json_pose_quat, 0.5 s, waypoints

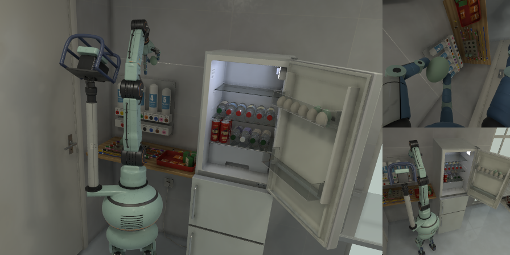R 281 -87 759, 60 -27 -75, -6 92 -38, 97, tips 0 -45 146, 97 56 127, -10 8 148. Base. Camera -1489 -43 925, 94 -17 -31, -16 -99 7
{"arm": {"position": [0.281, -0.087, 0.759], "rotation": [0.307, -0.088, 0.932, -0.173], "gripper": 0.097, "thumb": [0.000, -0.045, 0.146], "index": [0.097, 0.056, 0.127], "middle": [-0.010, 0.008, 0.148]}, "base": [0.000, 0.000, 0.000]}

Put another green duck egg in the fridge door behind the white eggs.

{"arm": {"position": [0.281, -0.088, 0.759], "rotation": [0.306, -0.088, 0.932, -0.173], "gripper": 0.082, "thumb": [0.000, -0.035, 0.145], "index": [0.098, 0.056, 0.126], "middle": [-0.007, -0.001, 0.145]}, "base": [-0.053, -0.029, 0.005]}
